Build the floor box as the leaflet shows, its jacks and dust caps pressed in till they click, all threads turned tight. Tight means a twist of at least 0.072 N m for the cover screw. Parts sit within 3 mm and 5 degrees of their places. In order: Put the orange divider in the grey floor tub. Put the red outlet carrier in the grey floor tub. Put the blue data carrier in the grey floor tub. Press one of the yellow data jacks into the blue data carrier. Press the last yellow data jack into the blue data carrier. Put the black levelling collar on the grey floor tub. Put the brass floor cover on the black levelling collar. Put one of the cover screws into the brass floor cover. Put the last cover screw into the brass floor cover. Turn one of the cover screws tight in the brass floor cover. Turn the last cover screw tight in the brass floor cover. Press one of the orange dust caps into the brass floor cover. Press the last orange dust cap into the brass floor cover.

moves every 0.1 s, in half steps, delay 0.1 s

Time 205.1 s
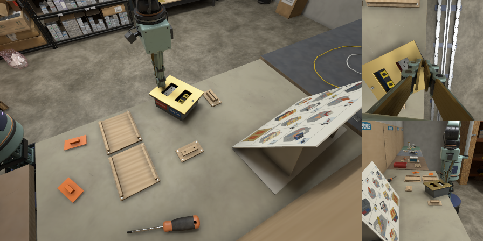C556 R478617380500600500472500596008e386459368

R500500500500582500500
R501500498500582500500
R501500498500584500500
R501500498500582500500
R501500498500582500500
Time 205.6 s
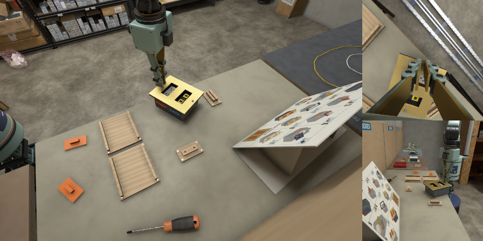C556 R478617380500600500547500588008e386459368

R501500498500582500500
R501500498500582500500
R501500498500582500500
R501500498500582500500
R499500497500582500500
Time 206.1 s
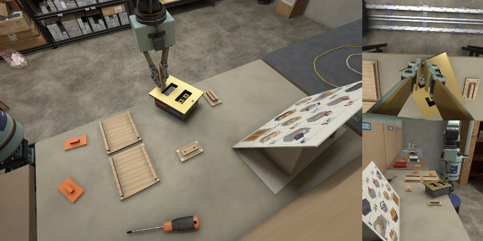C556 R479617380500600500595500530008e386459368

R499500497500582500500
R499500497500584500500
R499500497500584500500
R499500497500582500500
R499500497500582500500
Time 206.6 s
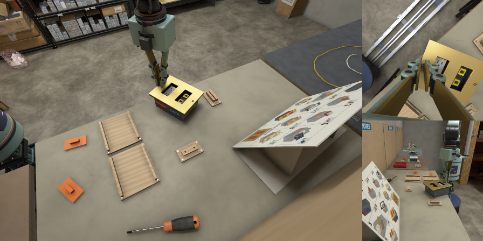C556 R479617380500600501589500454008e386459368

R499500497500582500500
R499500497500582500500
R498500499500564500500
R498500499500530500500
hold
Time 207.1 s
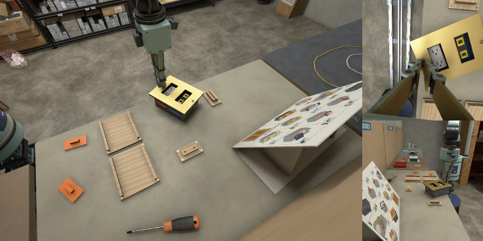C556 R479617380501600500537500407008e386459368

hold
R499500497499500502510
R499500497499500502506
hold
hold
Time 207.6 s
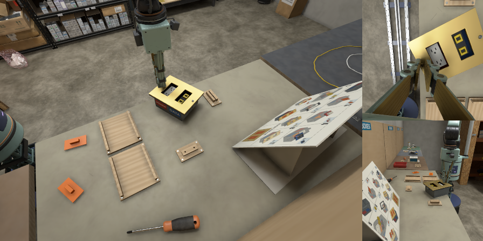C556 R479617380500600500533500406017e386459368

R499500502500494500500
R499500502500466500500
R500500500500436500500
R500500500500420500500
R500500500500418500500
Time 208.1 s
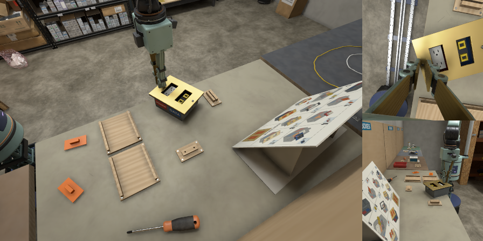C556 R478617380500600500555500416014e386459368

R500500500500418500500
R500500500500420500500
R500500500500420500500
R500500500500420500500
R500500500500420500500
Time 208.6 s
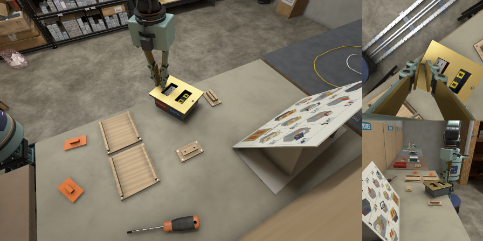C556 R478617380500600500597500478014e386459368

R500500500500420500500
R502500501500420500500
R500500500500420500500
R500500500500420500500
R500500500500420500500
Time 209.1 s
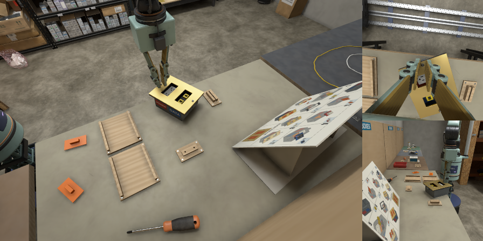C556 R478617380500600500586500551014e386459368

R500500500500420500500
R500500500500420500500
R500500500500418500500
R500502500500420500500
R500500500498420499500
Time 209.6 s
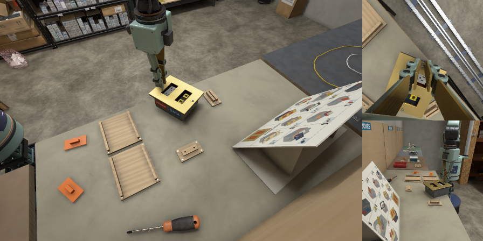C556 R478617380500600500528500596014e386459368

R500500500498420499500
R500500500500420500500
R501500498500420500500
R500500500500420500500
R499500502500420500500
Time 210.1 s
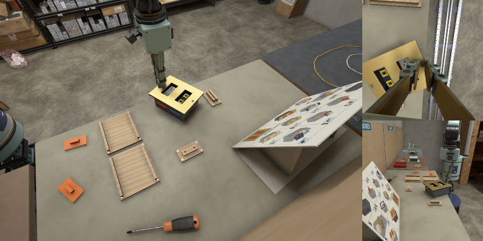C556 R479617380500600500455500589014e386459368

R500500500500426500500
R500500500500454500500
R500500500500484500500
R500500500500498500500
hold
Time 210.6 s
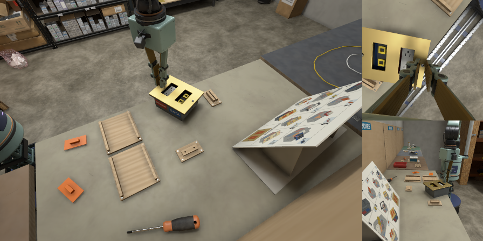C556 R478617380500600500417500555014e386459368

R500502500
R500504500
R500508500500500500486
hold
hold
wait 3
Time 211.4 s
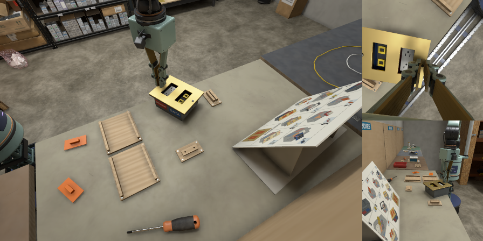C556 R478617380500600500416500555007e386459368

R500508500500506500500
R500508500500534500500
R500508500500564500500
R500508500500580500500
R500508500500582500500
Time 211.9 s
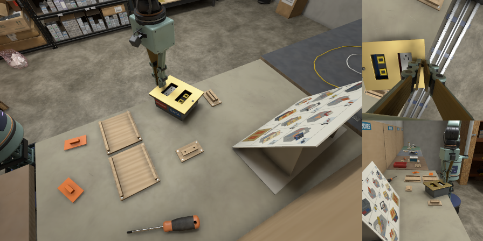C556 R478617380500600500438500578007e386459368

R503508499500582500500
R503508499502582501500
R501508498500582500500
R501508498500582500500
R501508498500582500500
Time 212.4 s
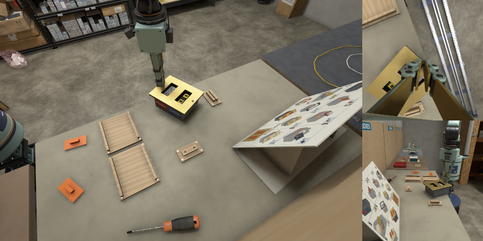C556 R478617380500600500509500600008e386459368

R501508498500582500500
R501508498500582500500
R501508498500582500500
R501508498500582500500
R501508498500582500500
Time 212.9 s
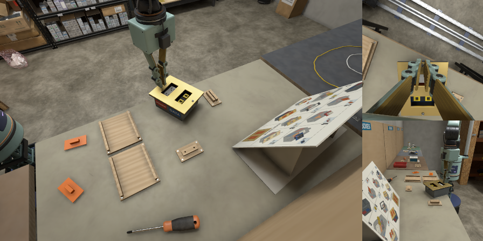C556 R478617380500600500575500566008e386459368

R501508498500582500500
R501508498500582500500
R501508498500582500500
R501508498500584500500
R501508498500582500500
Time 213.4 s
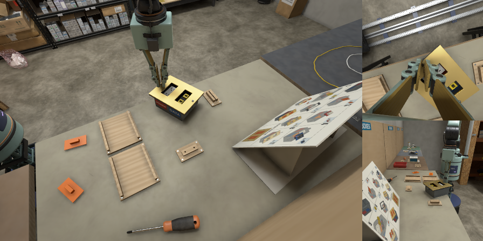C556 R479617380500600500600500497008e386460368

R500508500500582500500
R500508500500582500500
R500508500500584500500
R501508498500584500500
R501508498500582500500
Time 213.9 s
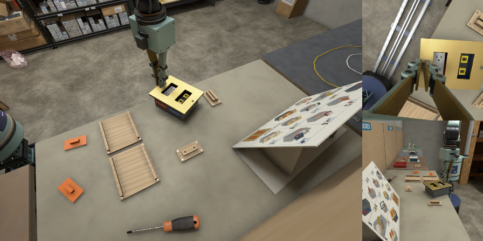C556 R478617380500600500570500429008e386459368

R501508498500576500500
R500508500500548500500
R500508500500520500500
hold
hold
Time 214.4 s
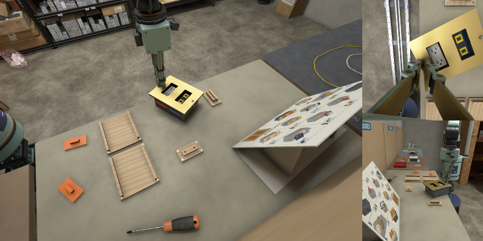C556 R479617380500600500533500406007e386459368

R500500500500500500500
hold
hold
hold
R500500500500500500510
R500500500500500500509
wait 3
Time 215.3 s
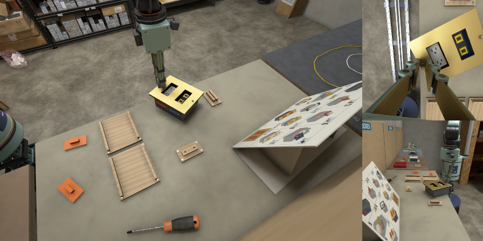C556 R478617380500600500533500406017e386459368

R500494500
R499482497
R486470480502496497500
R472464457502492492500
R454470430506488487500
R441486409508484484540
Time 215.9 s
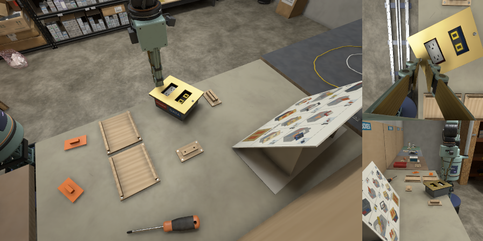C556 R476611376503600501536500407017e381453365

R435498399509482485540
R434500401508482486540
R440500407507484488540
R443500413507484488540
R450500420506486490527
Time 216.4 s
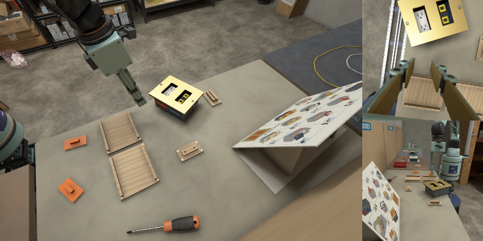C556 R459610351518598510550500413051e366438347

R451500427505486491500
R455500432505486491500
R456500433507488493500
R456502431507488493500
R452502428507486493500
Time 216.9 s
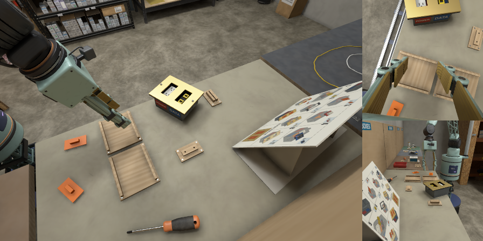C556 R446609331527594519560500420078e357433330

R447500423508484491500
R443502413511484490500
R440502407512484488500
R438502406513482490500
R437502407513482490500
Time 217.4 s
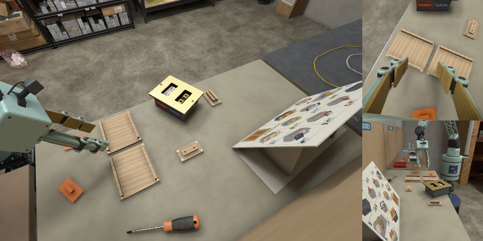C556 R432610309533589532570499429078e350433309

R437504405512482491500
R437506407512482491500
R441508409512482491500
R446522420510486495500
R456534433508490498500
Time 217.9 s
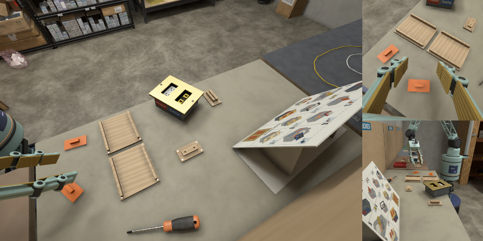C556 R415610285536580548581499441078e341439282

R469540455504494500500
R483536473502496501500
R492524490
hold
hold
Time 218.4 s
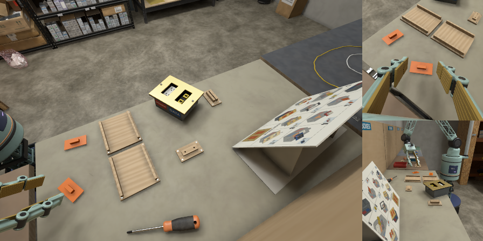C556 R407619273535577554584500446078e341449268

hold
R502502501497500501469
R506510506
R510520513
R517534522
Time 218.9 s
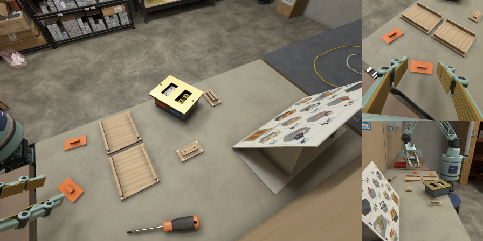C556 R408619274534578553584500446074e342449268

R518542528
R514542523
R509534512
R502524504
R500518500
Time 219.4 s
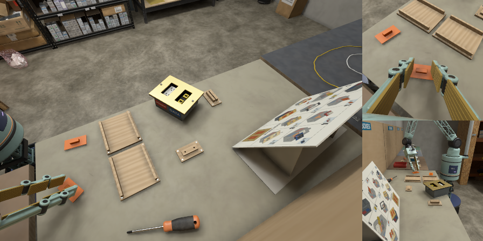C556 R412629279534578553584500446047e349455267

R500510500
hold
hold
R500498500497500501469
hold
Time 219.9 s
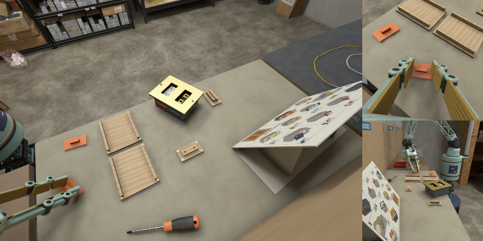C556 R412632279534578553584500446047e350457266

hold
hold
hold
hold
hold
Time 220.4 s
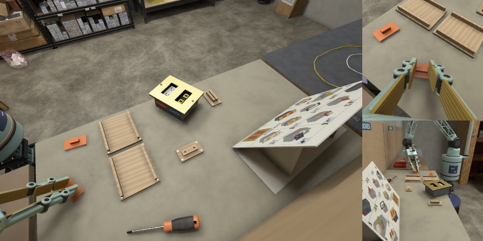C556 R412632279534578552584499446031e350456267

hold
R500486500
R500468500
R500438500
R502416504500498500500
R509404515492480498500
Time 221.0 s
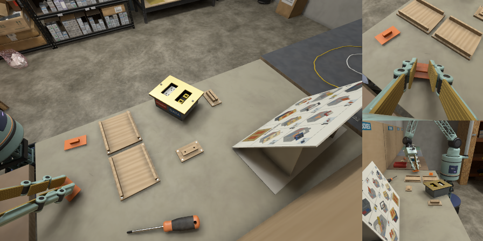C556 R412625279535578551584499445031e347451270

R523410528483460494500
R539438543475440491500
R552464549470428488500
R576486549467422485500
R591492547466422484500
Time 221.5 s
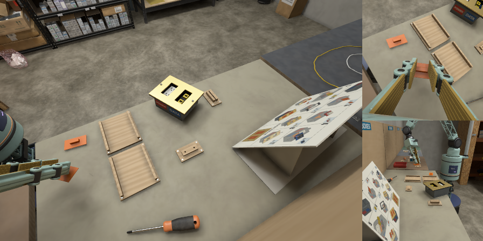C556 R419605287519586547598486484031e346438290

R605498546465424481500
R610500546466424479500
R613502546466424479500
R613502546466426479500
R613502549467426482500
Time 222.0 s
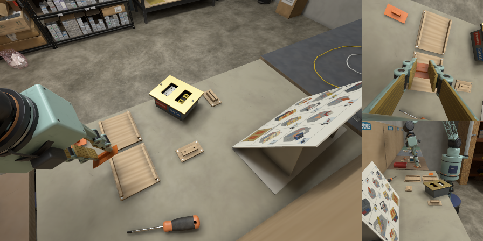C556 R446604299504596527578480559031e363443310

R613502549467424482500
R610504551466422484500
R600502555464422485500
R592502557463422487500
R582502557464422490500
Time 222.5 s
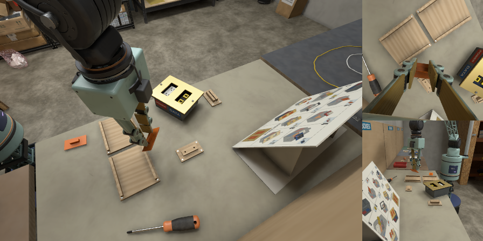C556 R475604312506600500517499599031e377450330

R568502561464422494500
R556504562464420497500
R537502565464420501500
R523502566463422503500
R507502568463422507500
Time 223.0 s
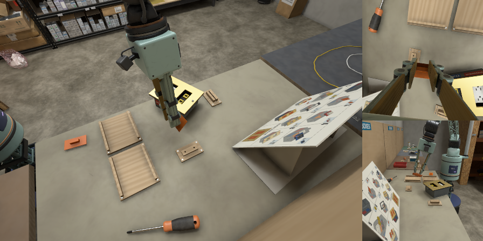C556 R493604328516596476447529580031e383454350

R494502567465422511500
R483502569466422514500
R476502570464424516500
R470500571465426518500
R466502571464426520500
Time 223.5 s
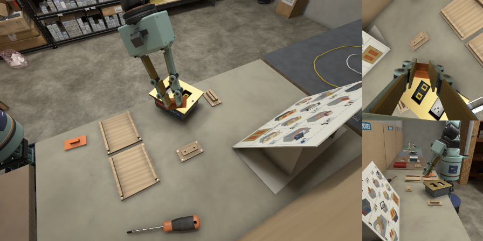C556 R491604346530587462408537512031e379451367

R466502571466426521500
R470502571467426520500
R482504567468430518500
R499508563469434516500
R515518552477448511500
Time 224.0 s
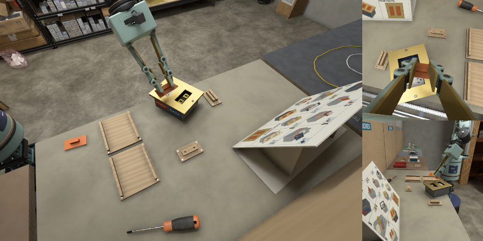C556 R484605365544580460421513440031e373447380

R521526539485466505500
R517530522494482501500
R506526509
R500516500
R501508498
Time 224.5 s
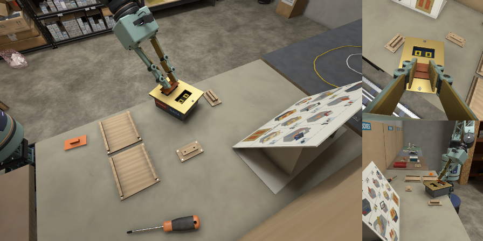C556 R487611374550578462441499419031e376452386

hold
hold
R500498500
R500498500498500499500
R500498500500500500500
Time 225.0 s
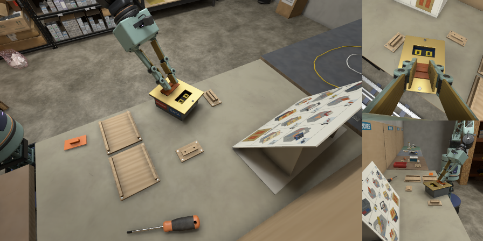C556 R487612374550578463441500419031e376452385

R500496500502500504500
R499494497505500508500
R500496496509500512500
R502500497510498513500
R503500499508498510500
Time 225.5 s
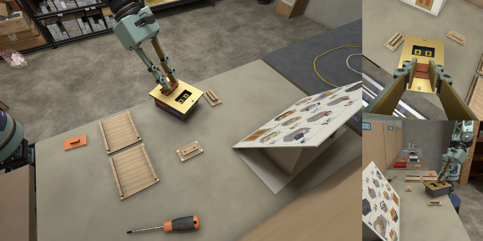C556 R487611373547581465441499419031e376451383

R501500498506500506500
R500500500502500501500
hold
hold
hold
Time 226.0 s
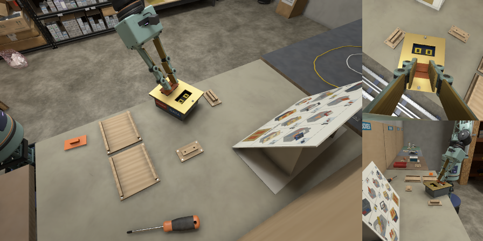C556 R488611373543585469441500419031e376451381

R499500502498500496500
R495500504493500489500
R494502506492500486500
R497506505
R498510499
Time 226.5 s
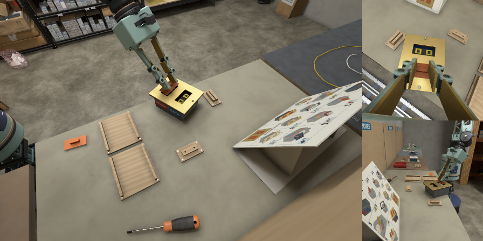C556 R487611374548581466442501419031e375451383

R501512498
R500510500
R500510500
R497510501
R497512501
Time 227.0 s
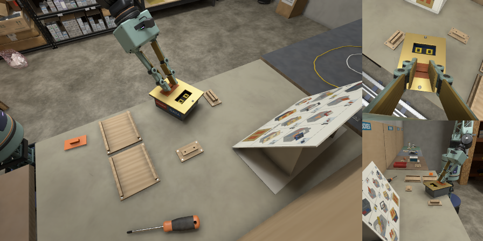C556 R487614374549580465441501419031e377452384

R500516500
R500520500
R500500500500500500500
R500500500500500500500
hold
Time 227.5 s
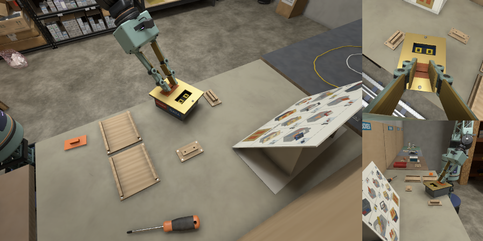C556 R487614374550579465441501419031e377453385

hold
hold
hold
R499500502502500501510
R499500502502500501509
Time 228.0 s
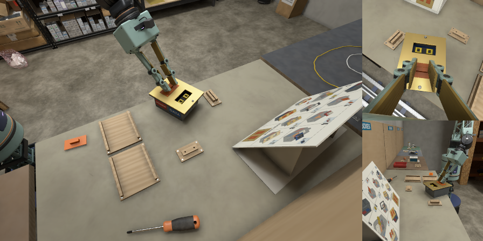C556 R487614374549580465441501419031e377453384

hold
hold
R501496498
R501484498
R495470497498502499500
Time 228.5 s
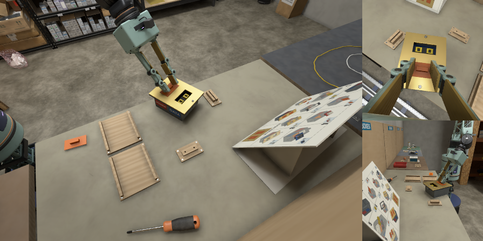C556 R487614374549580465441501419040e377452384

R472460488497506498500
R448462477497510498500
R420474462494516494500
R400492453493522493538
R392502450491524492500
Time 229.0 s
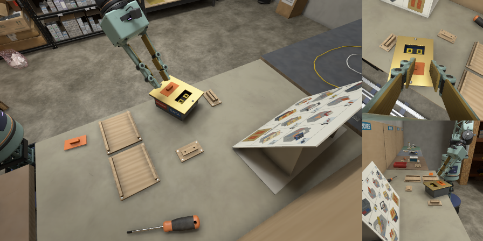C556 R479606371549578462437501422040e369444383

R391502447490526494500
R391502447489526495500
R389502448486526496500
R389502448486528496500
R391502447488528497500
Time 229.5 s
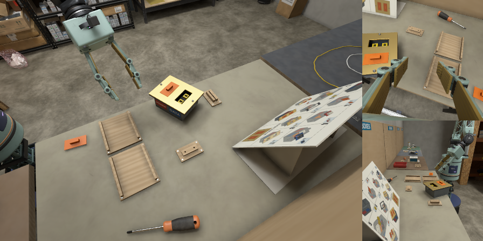C556 R448605356546570446422502437078e361439386

R391502447488528497500
R389504448487528499500
R390508449487526499500
R398514449487526499500
R408524455488522500500
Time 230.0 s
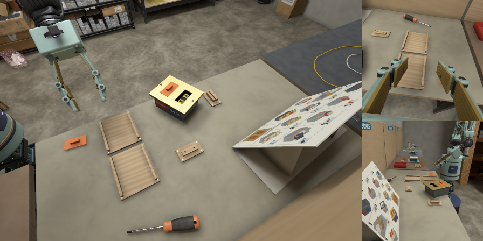C556 R419606343536563431411502455078e360439390

R422536463490518501500
R436552470
R454562479496508502500
R472554485
R484536492
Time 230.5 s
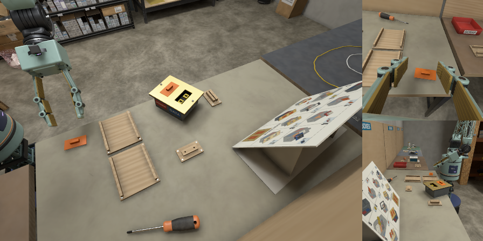C556 R400616334529558424406501465078e370450396

R490516496
hold
hold
hold
R504508490500502500469
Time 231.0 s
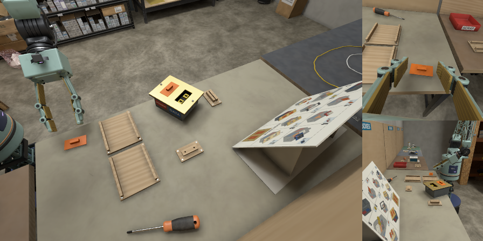C556 R397621333528557423406500466078e374454398

R505516480
R511528467
R511534462
R510534469
R504530482499500502500
